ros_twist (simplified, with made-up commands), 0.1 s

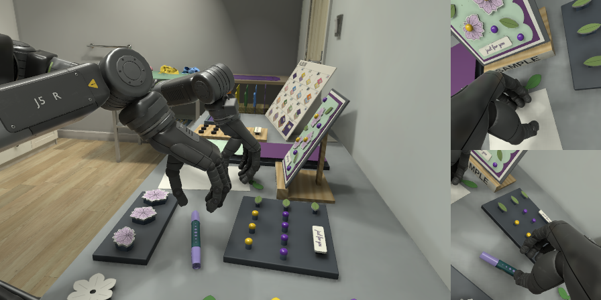R 593 -144 75, 0 5 -100, 99 16 0, 29, tips 14 25 124, 21 68 125, 4 69 125, -13 69 121, -28 71 109. L 653 79 21, -23 -8 -97, -92 -32 24, 32, tips 15 -23 124, 21 -70 125, 4 -70 126, -12 -71 122, -28 -72 109. Base. Camera 664 -625 325, -5 95 -32, 100 6 3

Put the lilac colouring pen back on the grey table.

right_twist: {linear: {x: -0.003, y: 0.001, z: 0.052}, angular: {x: -0.07, y: 0.00, z: 0.00}}
right_gripper: {position: 0.028}
right_thumb: {thumb_x: 0.000, thumb_y: 0.000, thumb_z: 0.000}
right_index: {index_x: 0.000, index_y: 0.000, index_z: 0.000}
right_middle: {middle_x: 0.000, middle_y: 0.000, middle_z: 0.000}
right_ring: {ring_x: 0.000, ring_y: 0.000, ring_z: 0.000}
right_little: {little_x: 0.000, little_y: 0.000, little_z: 0.000}
left_twist: {linear: {x: 0.000, y: 0.000, z: 0.000}, angular: {x: 0.00, y: 0.00, z: 0.00}}
left_gripper: {position: 0.032}
left_thumb: {thumb_x: 0.000, thumb_y: 0.000, thumb_z: 0.000}
left_index: {index_x: 0.000, index_y: 0.000, index_z: 0.000}
left_middle: {middle_x: 0.000, middle_y: 0.000, middle_z: 0.000}
left_ring: {ring_x: 0.000, ring_y: 0.000, ring_z: 0.000}
left_little: {little_x: 0.000, little_y: 0.000, little_z: 0.000}
cmd_vel: {linear: {x: 0.000, y: 0.000}, angular: {z: 0.00}}
